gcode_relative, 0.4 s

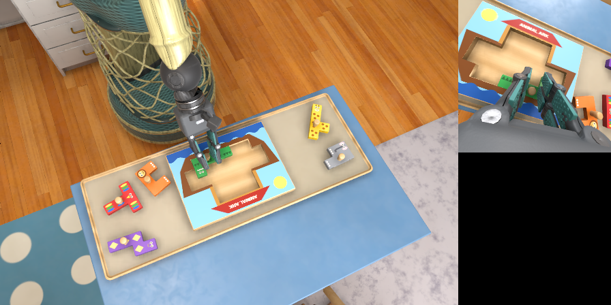R 706 -279 901, 51 -15 -84, -26 -97 1, 23. Camera 960 -483 1694, -26 29 -92, 68 73 4

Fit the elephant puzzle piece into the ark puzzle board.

G91 G1 X14.0 Y16.1 Z27.1 A0.2 B-0.4 C4.8 S22.6
